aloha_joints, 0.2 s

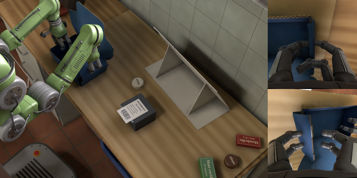R joints -4 -18 83 50 75 -145 -11, 497 -96 124, 4 29 -96, 16 94 29, 46, tips 19 -31 130, 18 31 131, -18 31 131, -18 -31 130. L joints -6 -7 70 45 58 -137 -40, 526 126 59, 0 -10 -99, 17 98 -10, 4, tips 19 9 140, 18 -11 135, -18 -41 146, -18 -23 90. Torso joints 753. Base. Camera -92 -913 1298, 43 39 -82, 67 -75 0
[-0.103, -0.124, 1.221, 0.791, 1.008, -2.387, -0.703, 0.03, 0.019, 0.009, 0.140, 0.018, -0.011, 0.135, -0.018, -0.041, 0.146, -0.018, -0.023, 0.090, -0.074, -0.306, 1.456, 0.874, 1.315, -2.528, -0.200, 0.36, 0.019, -0.031, 0.130, 0.018, 0.031, 0.131, -0.018, 0.031, 0.131, -0.018, -0.031, 0.130, 0.753, 0.000, 0.000, 0.000]

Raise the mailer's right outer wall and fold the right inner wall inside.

[-0.102, -0.112, 1.203, 0.774, 1.009, -2.381, -0.703, 0.00, 0.019, -0.005, 0.132, 0.018, 0.004, 0.126, -0.018, -0.041, 0.146, -0.018, -0.018, 0.100, -0.123, -0.270, 1.395, 0.890, 1.290, -2.429, -0.215, 0.36, 0.019, -0.030, 0.130, 0.018, 0.031, 0.131, -0.018, 0.031, 0.131, -0.018, -0.031, 0.130, 0.752, 0.000, 0.000, 0.000]
